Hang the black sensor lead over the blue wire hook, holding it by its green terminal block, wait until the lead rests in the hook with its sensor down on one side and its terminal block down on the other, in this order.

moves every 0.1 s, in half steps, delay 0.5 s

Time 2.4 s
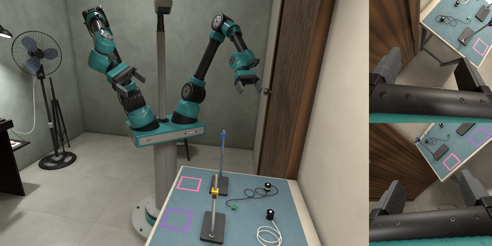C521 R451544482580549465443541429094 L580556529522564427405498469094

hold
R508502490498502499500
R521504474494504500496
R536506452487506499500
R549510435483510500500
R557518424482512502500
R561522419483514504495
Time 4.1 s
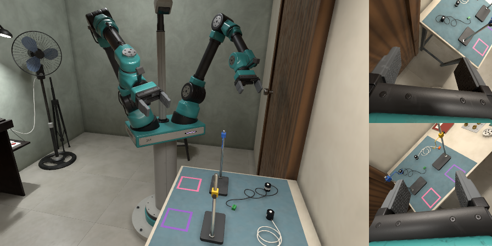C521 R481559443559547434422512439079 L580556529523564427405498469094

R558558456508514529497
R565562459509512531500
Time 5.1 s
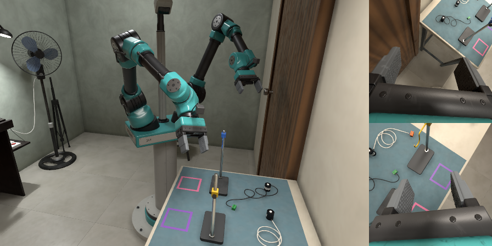C521 R514588419513575435414476455061 L580556529523564427405498469094

R578532504529482498497
R569548510527478496500
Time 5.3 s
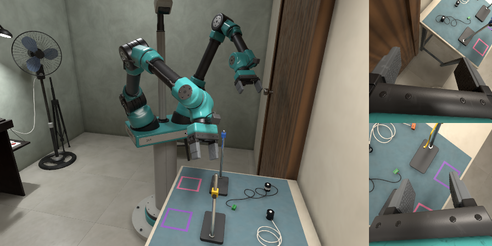C521 R523592416506582443416474453057 L580556529523564427405498469094

R561566515524476494500
R541578511517480494500
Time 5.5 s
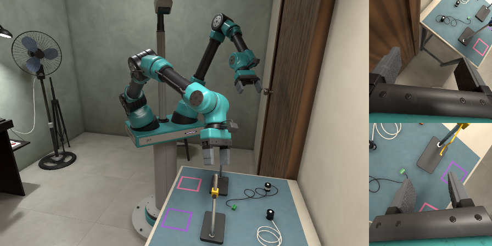C521 R533595414503588453418475448054 L580556529523564427405498469094

R519584507512486496500
R503570503506492496500
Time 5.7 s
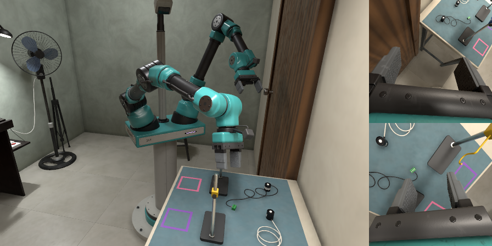C521 R541598415506593463422482440051 L580556529523564427405498469094

R499548502
R496524500
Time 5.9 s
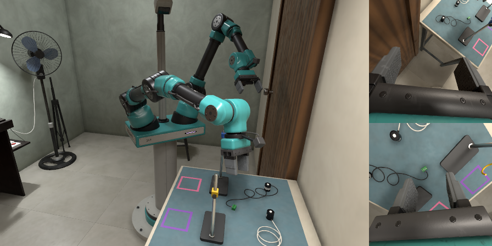C521 R548605416511596473427489432051 L580556529523564427405498469094

hold
R498498499500500500500
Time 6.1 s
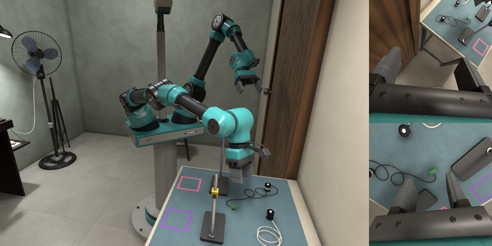C521 R550614417514597479431494428051 L580556529523564427405498469094

hold
R500500500500500500497
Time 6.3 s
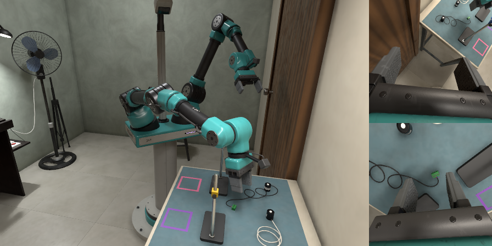C521 R550619418515597479432495427051 L580556529522564427405498469094

R498512499
R496528499500496500496
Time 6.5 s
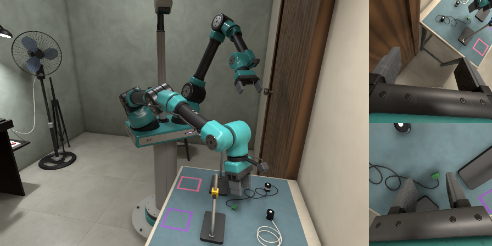C521 R550620418515597479432495427051 L580556529522564427405498469094

R494542500500494500500
R491552501499494497500
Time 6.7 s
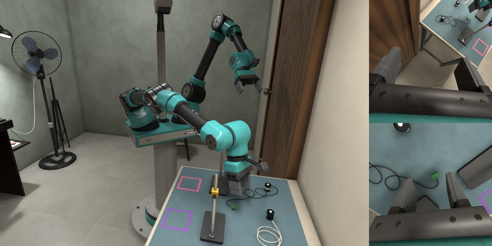C521 R550620418515597480432495427051 L580556529522564427405498469094

R492554499
R493550497500496500500
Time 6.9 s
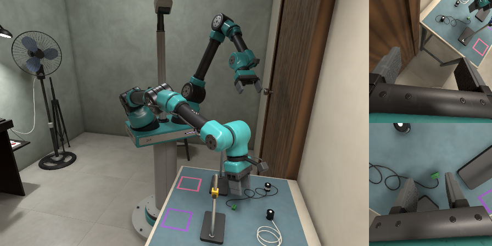C521 R550621418515597479432495427048 L580556529522564427405498469094

R496540499
R496528499500498500497
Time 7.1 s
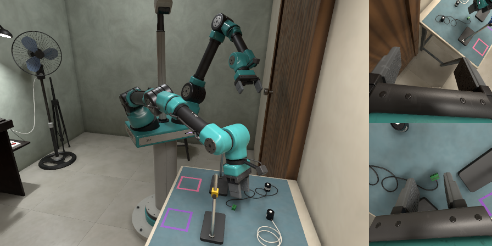C521 R549626417515597480434495425044 L580556529522564427405498469094

R498516499
hold
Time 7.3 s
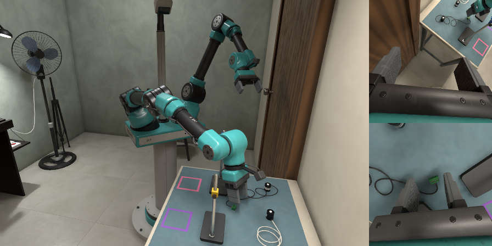C521 R548631417517596480435495424044 L580556529522564427405498469094

hold
R500500500500500500460
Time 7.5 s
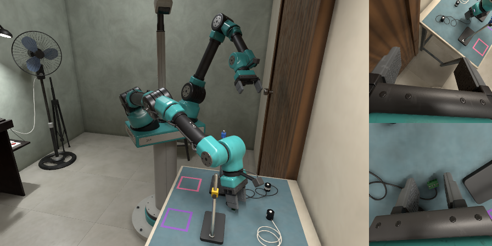C521 R547636417517597480436495423044 L580556529522564427405498469094

hold
hold
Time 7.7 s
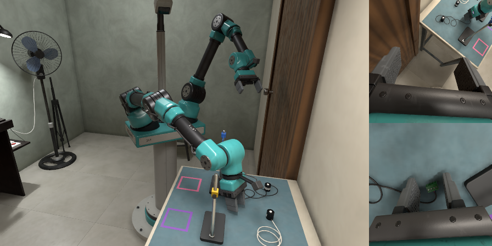C521 R547638417517597480436495423041 L580556529522564427405498469094

hold
hold
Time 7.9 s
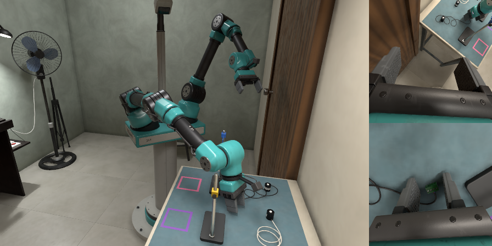C521 R547638417517597480436495423041 L580556529522564427405498469094

hold
hold
